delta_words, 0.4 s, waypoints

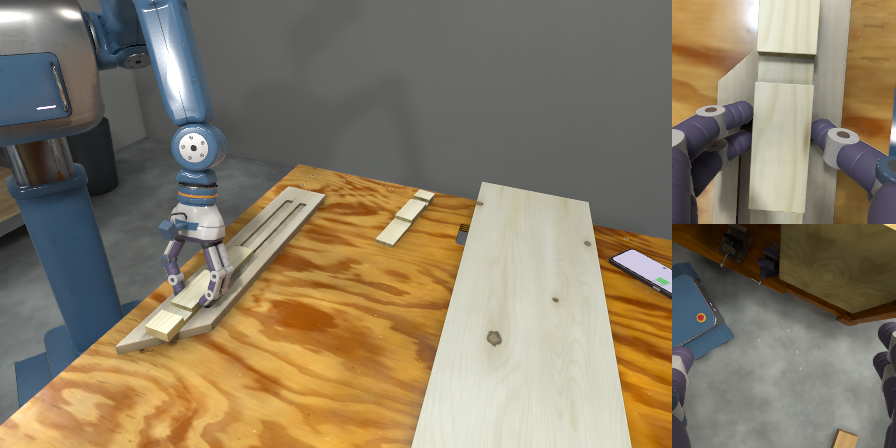R -700 322 295, 40 92 -1, 10 -6 -99, 126, tips 0 -75 146, 12 74 147, -12 74 147. L -217 493 564, -8 94 -34, -93 5 36, 39, tips 0 27 146, 12 -29 147, -12 -29 146. Camera 532, 2 53 85, 100 -4 0

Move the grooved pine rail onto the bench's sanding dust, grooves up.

R right 0 tipaway 0t500500500i500500500m500500500 L right 5 up 32 away 11 open 69t500541499i500463499m500463500
